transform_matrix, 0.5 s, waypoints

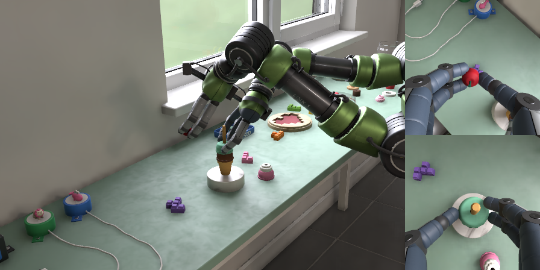R 583 281 115, 47 32 -83, 64 -76 7, 34, tips 0 -26 145, 12 22 147, -12 27 147. L 563 432 208, 43 38 -82, 67 -75 0, 10, tips 0 14 144, 12 -13 146, -12 -13 146. Camera -95 1102 573, 63 -68 -38, -75 -66 -5
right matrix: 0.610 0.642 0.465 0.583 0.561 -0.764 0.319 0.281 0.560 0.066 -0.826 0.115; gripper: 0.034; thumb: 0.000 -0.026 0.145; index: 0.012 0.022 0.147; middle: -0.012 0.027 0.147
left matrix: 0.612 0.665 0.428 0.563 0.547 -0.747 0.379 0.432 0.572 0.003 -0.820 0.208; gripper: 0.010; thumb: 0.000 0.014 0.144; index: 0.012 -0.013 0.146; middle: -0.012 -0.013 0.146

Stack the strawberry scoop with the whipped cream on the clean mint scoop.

right matrix: 0.610 0.642 0.465 0.583 0.561 -0.764 0.319 0.281 0.560 0.066 -0.826 0.114; gripper: 0.046; thumb: 0.000 -0.032 0.145; index: 0.012 0.031 0.147; middle: -0.012 0.031 0.147
left gripper: 0.000; thumb: 0.000 -0.009 0.133; index: 0.012 0.008 0.135; middle: -0.012 0.008 0.136
